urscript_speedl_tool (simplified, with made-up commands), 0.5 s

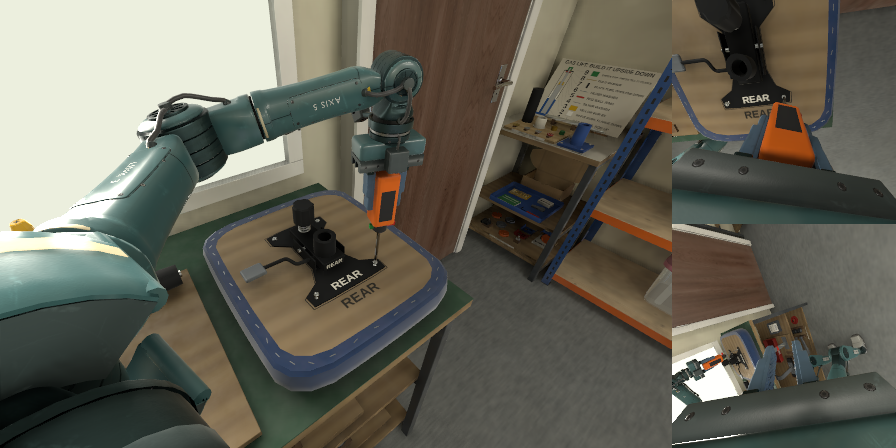R 561 265 -48, -21 77 60, 35 64 -69, 24. L 84 319 482, 0 100 -1, 96 0 28, 42. Base. Head 38 38. Camera 557, 0 61 79, 100 0 0

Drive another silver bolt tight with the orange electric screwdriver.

right: speedl(in_tool([0.000, 0.000, 0.000, 0.00, 0.00, 0.00]), a=5)
right: rq_move(200)
left: speedl(in_tool([0.001, -0.005, 0.007, 0.00, 0.00, 0.00]), a=5)
left: rq_move(180)
set_base([0.000, 0.000, 0.000])
set_head([0.00, 0.00])
